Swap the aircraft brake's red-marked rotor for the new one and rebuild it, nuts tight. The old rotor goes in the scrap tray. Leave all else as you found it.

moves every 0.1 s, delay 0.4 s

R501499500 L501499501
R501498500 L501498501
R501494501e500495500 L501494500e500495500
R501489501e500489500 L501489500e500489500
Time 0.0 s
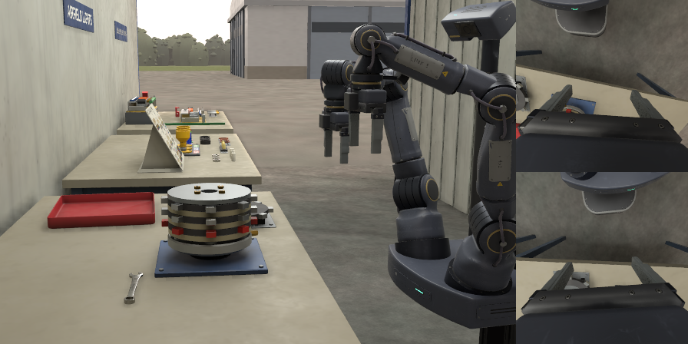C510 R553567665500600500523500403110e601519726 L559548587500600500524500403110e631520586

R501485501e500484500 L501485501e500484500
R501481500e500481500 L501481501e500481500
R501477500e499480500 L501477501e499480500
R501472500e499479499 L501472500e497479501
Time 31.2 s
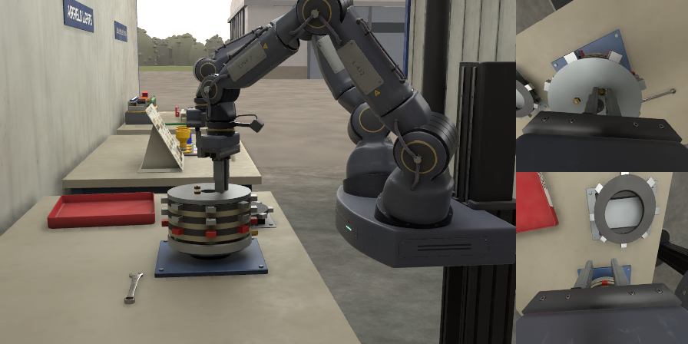C510 R466565669500600500600500510033e535472683 L479574600500600500472500404012e534474561

L502500500500443500500
L502500500500443500500
L502500500500443500500
L502500500500444500500
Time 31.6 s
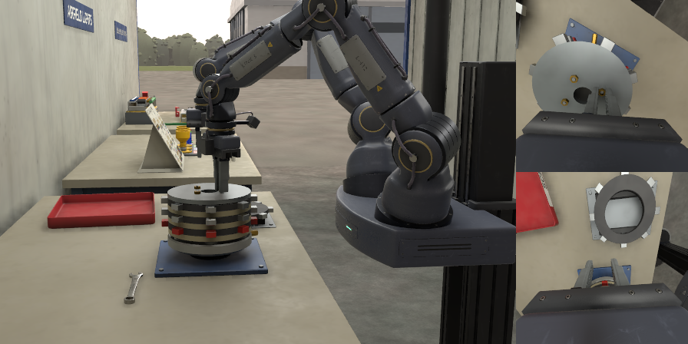C510 R466565669500600500600500510033e535472683 L479574600500600500556500417012e537473568

L502500500500443500500
L502500500500447500510
L501500500500468500507
L501500500500490500500
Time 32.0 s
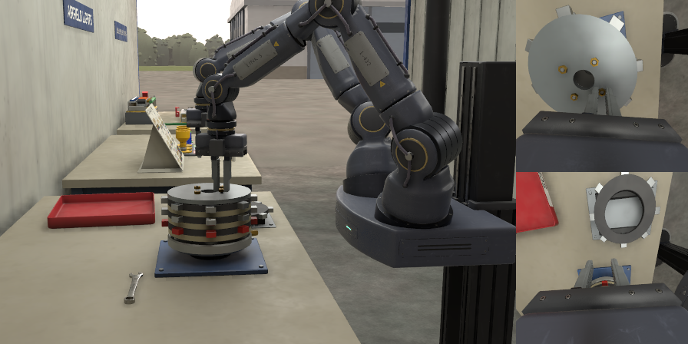C510 R466565669500600500600500510033e535472683 L479574600500600500599500490012e541472576

hold
hold
hold
L501499499500504500500
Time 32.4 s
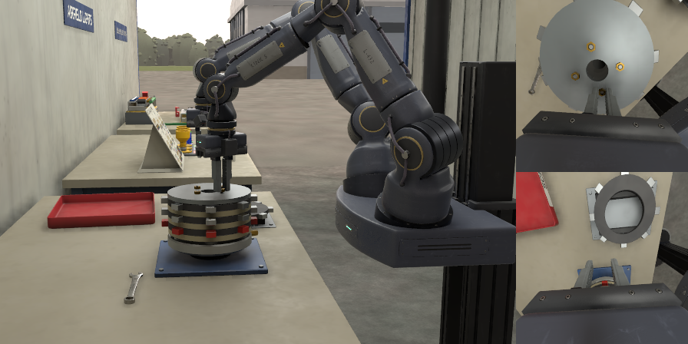C510 R466565669500600500600500510033e535472683 L479574600500600500582500557012e544473584

L501499499500524500500
L501499499500546500500
L501499498500555500500
L501499499500557500500
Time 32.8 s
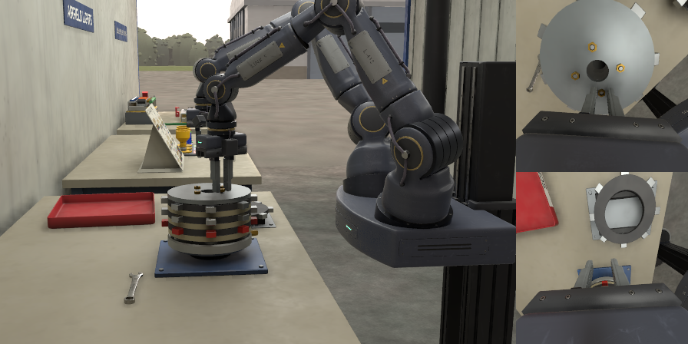C510 R466565669500600499600500510033e535472683 L479575600500600500581500558019e544473584

L501499499500557500500
L501499499501558500500
L501500499501556500500
L501499499500558500500
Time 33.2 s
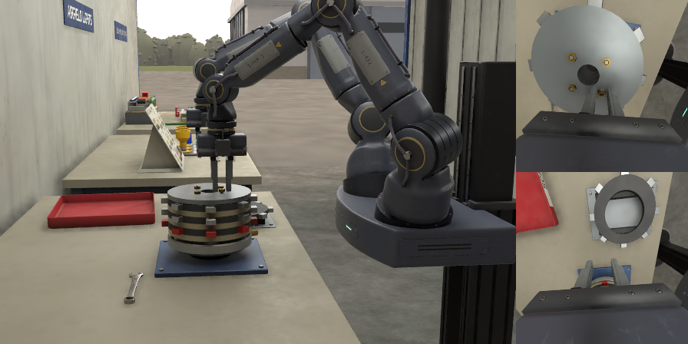C510 R466565669500600499600500510033e535472683 L479574600500600500600500504019e541473578

L502499499500556500500
L501499499500556500500
L501500499500557500500
L501500499500558500500
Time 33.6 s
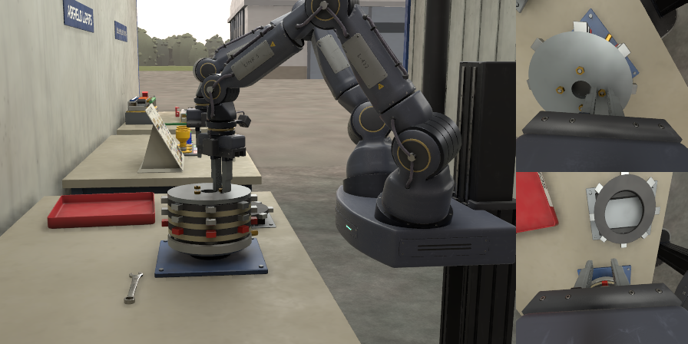C510 R466565669500600499600500510033e535472683 L479574600500600500567500426019e538473569

L502499499500556500500
L501499500500556500500
L501499500500557500500
L501500499500556500500
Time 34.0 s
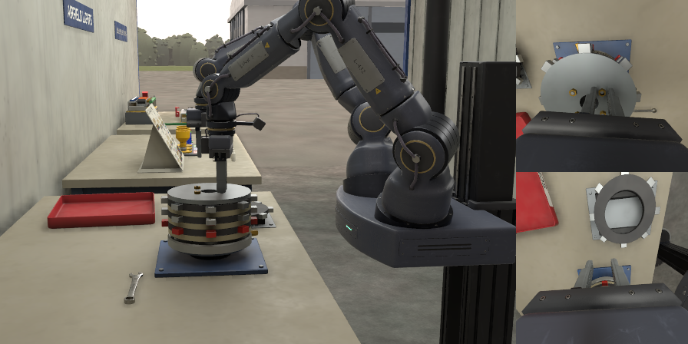C510 R466565669500600499600500510033e535472683 L479574600500600500486500401019e534474562

L501500499500556500500
L501500499500557500500
L501499499500557500500
L502499499500557500500
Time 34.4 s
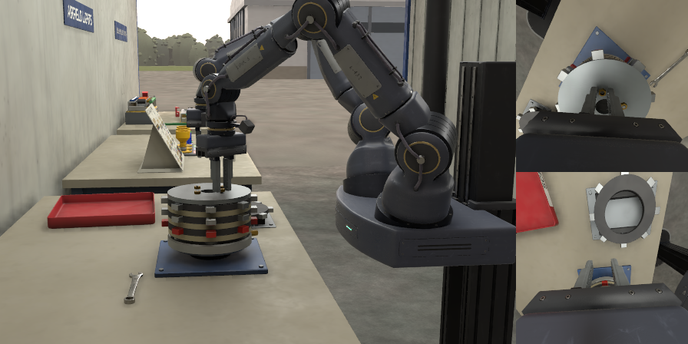C510 R466565669500600499600500510033e535472683 L479574600500600500415500447019e531476555

L502500500500557500500
L501500500500557500500
L501499499500557500500
L501499499500554500490
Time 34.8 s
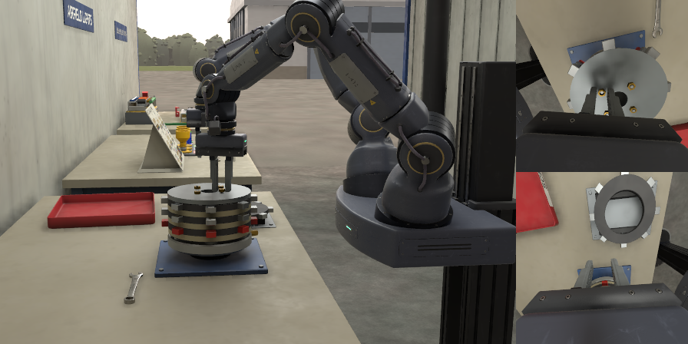C510 R466565669500600499600500510033e535472683 L479574600500600500404500530019e527480549

L501500499500533500500
hold
L501499500501501500500
L501499500500500500495
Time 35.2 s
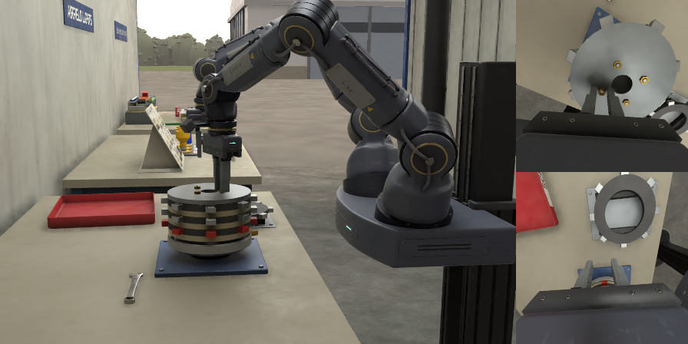C510 R466565669500600500600500510033e535472683 L479574600500600500462500592019e524484543

hold
L501499500500496500500
L501499500500476500504
L501499500500454500500
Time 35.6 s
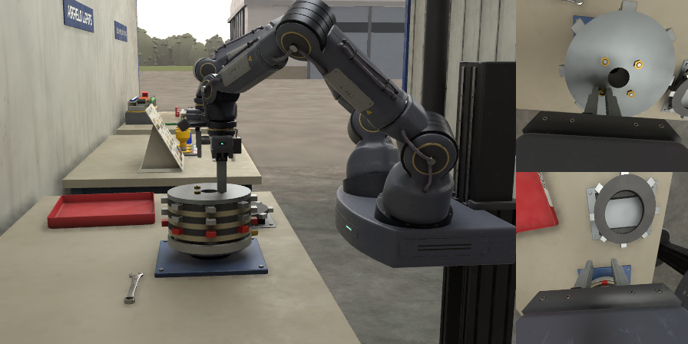C510 R466565669500600500600500510033e535472683 L479574600500600500490500599013e523486541

L501499500500445500500
L501499499500444500500
L501499499500443501500
L502499499500443501500
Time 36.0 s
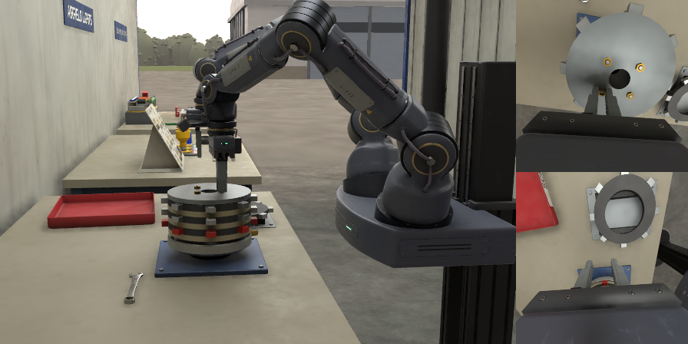C510 R466565669500600500600500510033e535472683 L479574600500600500474501597012e523485543

L502499499500443500500
L502499499500442500500
L502499500500443500500
L502498500500444499500
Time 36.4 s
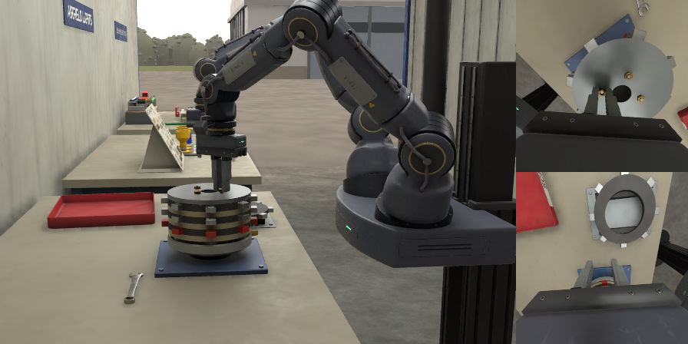C510 R466565669500600500600500510033e535472683 L479574600500600500410500544012e527480548

L502498500500443499500
L502498500500442500500
L502498500500443500500
L502498500500442500500
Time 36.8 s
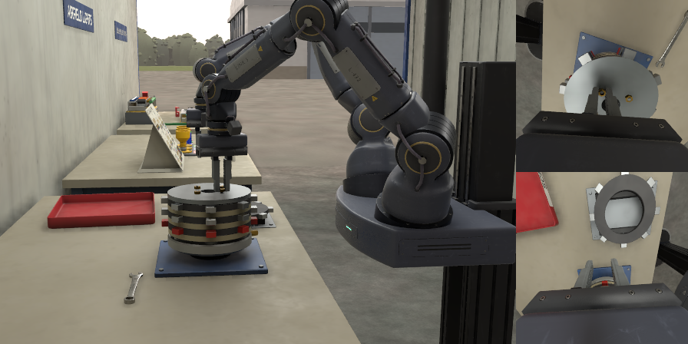C510 R466565669500600500600500510033e535472683 L479574600500600500409500460012e530477554

L502498500500443500500
L502498500500443500500
L502498500500443500500
L502498500500444500500
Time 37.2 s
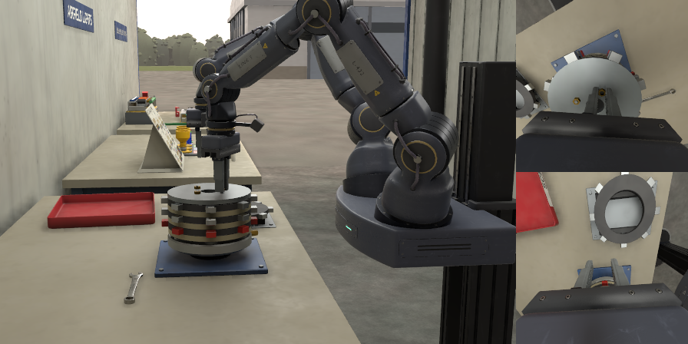C510 R466565669500600500600500510033e535472683 L479574600500600500472500404012e534474561

L502498500500444500500
L502498500500443500500
L502498500500443500500
L501498499500443500500
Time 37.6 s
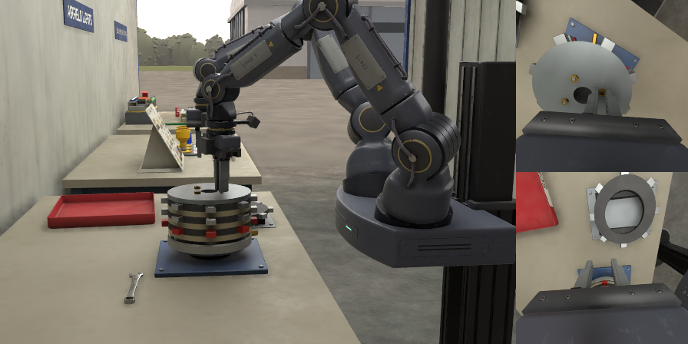C510 R466565669500600500600500510033e535472683 L479574600500600500557500418012e538473569

L501499499500444500500e505503516
L501500500500447500500
L501500499500468500500
L502499499500488500500
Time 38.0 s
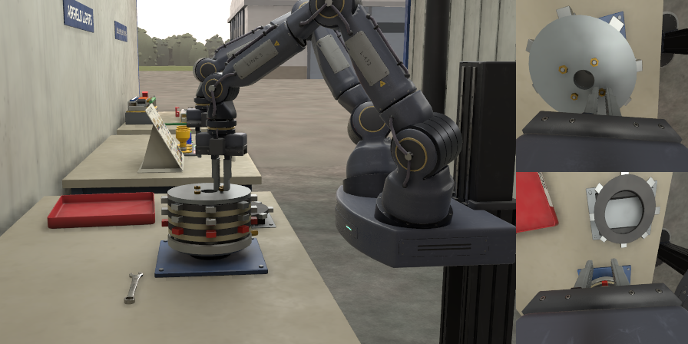C510 R466565669500600500600500510033e535472683 L479574600500600500600500490012e541472577

hold
hold
L501493499
L503488496500503500500
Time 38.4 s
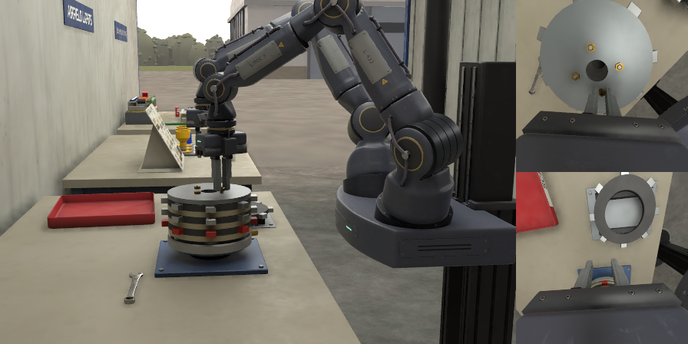C510 R466565669500600500600500510033e535472683 L479574600500600500582500557012e544473583

L509488483500513501500
L517493469500525500500
L523496458500533500500
L526498453500537500500
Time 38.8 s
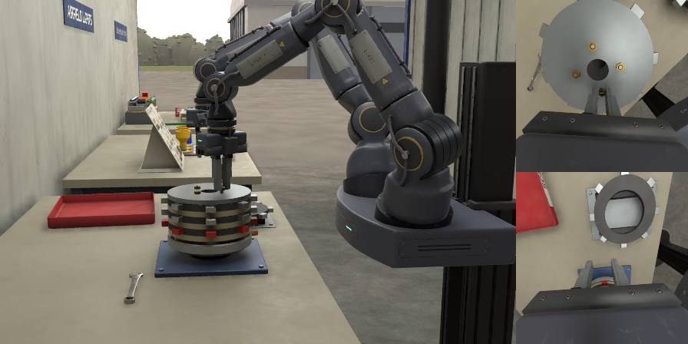C510 R466565669500600499600500510033e535472683 L479573600500600500581500559012e544473583

L526499453500538499500
L526500452500538499500
L526500452500539500500
L526499452500539500500
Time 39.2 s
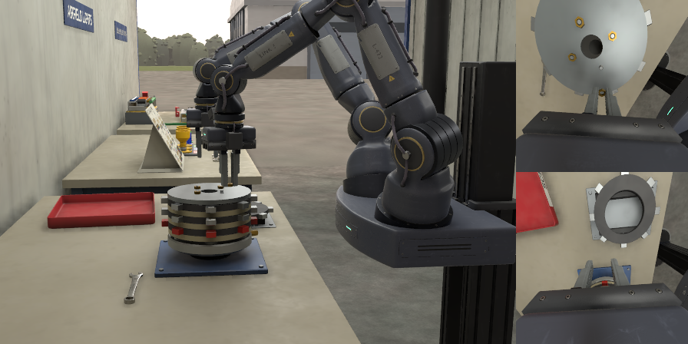C510 R466565669500600499600500510033e535472683 L485569588500600500596500529012e549467571

L525500453499538500500
L525502454499539500500
L525508455500543500500
L524517457500545500500
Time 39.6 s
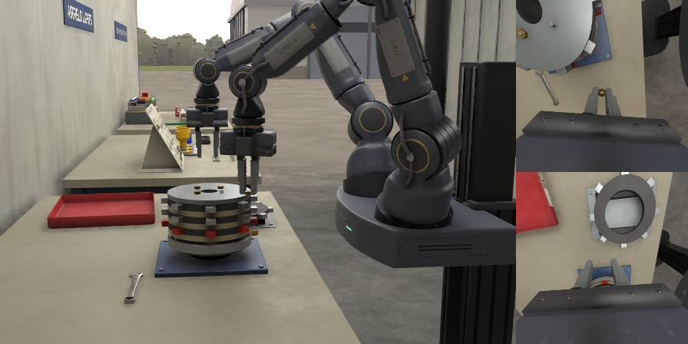C510 R466565669500600499600500510033e535472683 L496569567500600501596500471012e557462552

L519530466499544500500
L513541476499543500500
L507548487499538500500
L504552494500533500500
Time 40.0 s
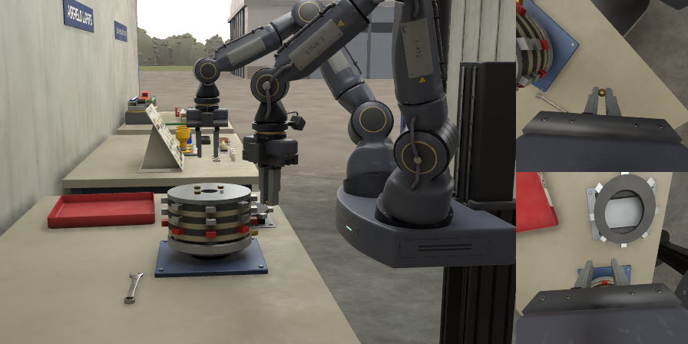C510 R466565669500600499600500510033e535472683 L507571546500600501561501421012e566461537

L502552499500530500500
L501550500500528501500
L501542500500521501500
L501533500500513500500
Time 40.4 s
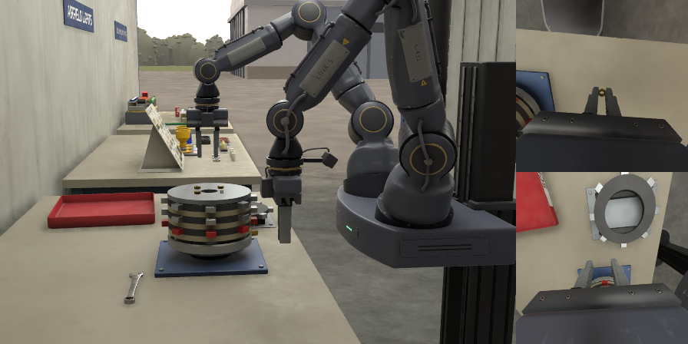C510 R466565669500600500600500510033e535472683 L513588535500600500503500400012e557465533

L501521500
L501513500
L501505500500500501500
hold
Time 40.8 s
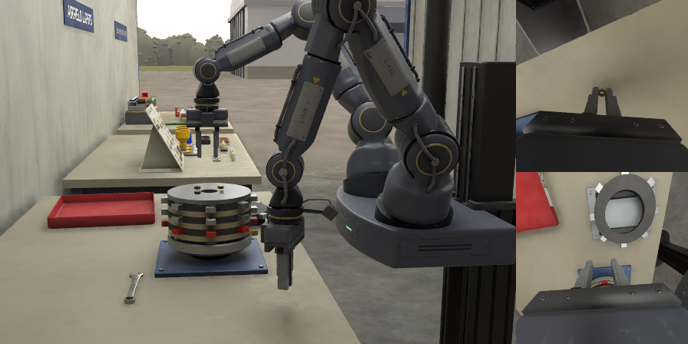C510 R466565669500600500600500510033e535472683 L513610535500600500463500407012e536477531

hold
hold
hold
hold
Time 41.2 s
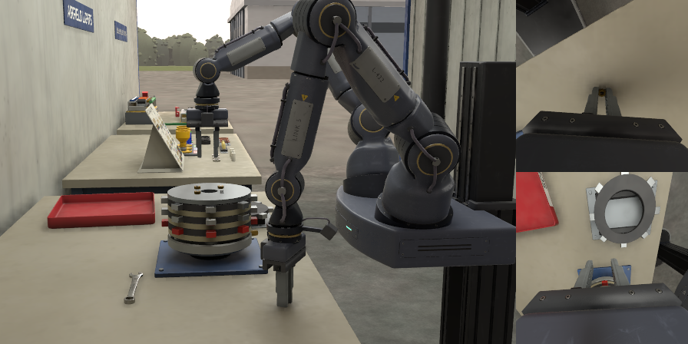C510 R466565669500600500600500510033e535472683 L513617535500600500459500409012e530482531

hold
L500500501
hold
hold
hold
L501500500500500500510
L501500500500500500509
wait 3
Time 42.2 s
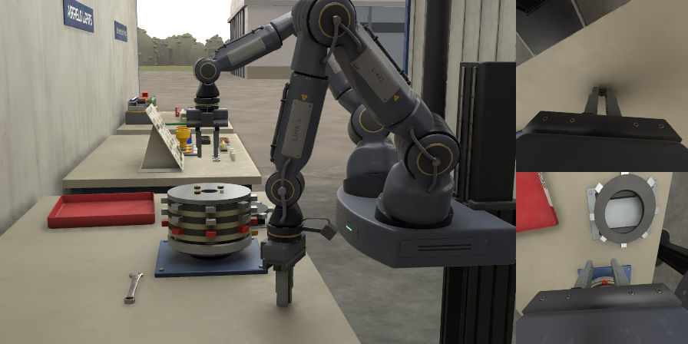C510 R466565669500600500600500510033e535472683 L513617535500600500459500409012e530482532

hold
L501494500500501500500
L501484500500504500500
L501471500500512500500
L501460500500522500500
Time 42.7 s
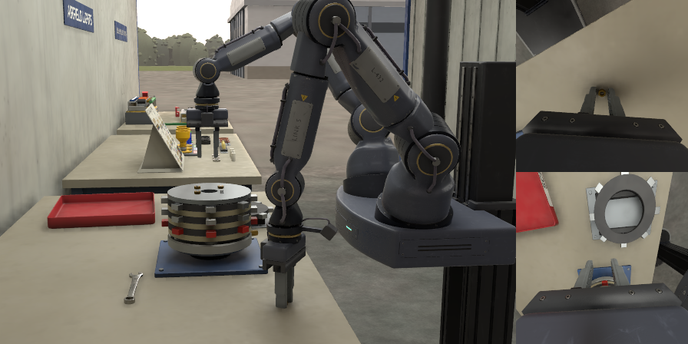C510 R466565669500600500600500510033e535472683 L513617535500600500459500409021e530482532

L501454499500530500500
L501449499500535500500
L499449502500537500500
L496449506500538500500
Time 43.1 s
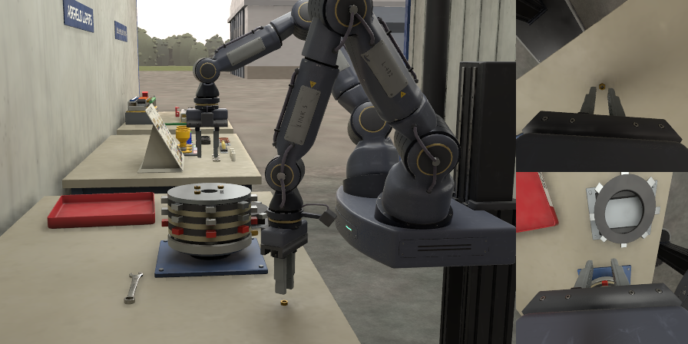C510 R466565669500600500600500510033e535472683 L513608535500600500447500415021e537477530

L492455514500539500500
L486460524500541500500
L480471533500539499500
L475482540500535500500
